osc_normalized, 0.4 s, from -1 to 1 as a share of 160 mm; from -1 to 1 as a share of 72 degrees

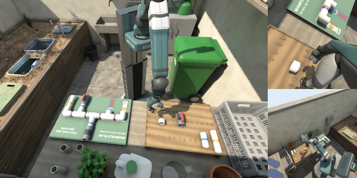R 560 -190 1056, 47 38 -80, -62 -50 -60, 50, tips 15 14 124, 24 79 125, 6 79 125. Base. Camera 796 -483 1732, -54 28 -79, 49 87 -2

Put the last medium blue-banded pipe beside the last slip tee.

[0.000, 0.006, 0.002, 0.000, 0.000, 0.000, -0.04, 0.000, 0.000, 0.000, 0.000, 0.000, 0.000, 0.000, 0.000, 0.000, 0.443, 0.038, 0.145]
